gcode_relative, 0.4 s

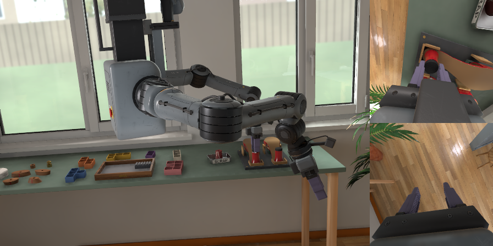R 460 -484 186, 35 -20 -92, -50 -87 0, 60. L 629 252 82, 0 0 -100, 18 98 0, 34. Base. Camera -171 -1316 655, 26 94 -23, 96 -28 -8

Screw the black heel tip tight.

T2 G91 G1 X0.0 Y0.0 Z-0.2 A0.0 B0.0 C-48.8 S20.3
